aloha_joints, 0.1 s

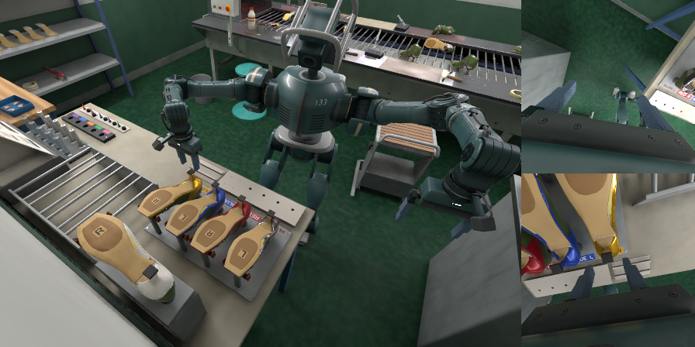R joints 100 60 -84 99 98 -104 52, 454 -312 994, 0 1 -100, -20 -98 -1, 51. L joints 133 38 -128 52 121 -103 6, 535 393 1127, 0 0 -100, 0 -100 0, 110. Torso joints 318. Base. Camera 970 127 1620, -65 -22 -72, -35 94 3
[2.318, 0.664, -2.242, 0.908, 2.112, -1.801, 0.111, 1.00, 1.750, 1.042, -1.461, 1.723, 1.713, -1.815, 0.906, 0.47, 0.318, 0.000, 0.000, 0.000]

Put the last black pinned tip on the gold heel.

[2.318, 0.665, -2.242, 0.910, 2.112, -1.800, 0.112, 1.00, 1.830, 1.055, -1.428, 1.768, 1.786, -1.902, 0.960, 0.64, 0.318, 0.000, 0.000, 0.000]
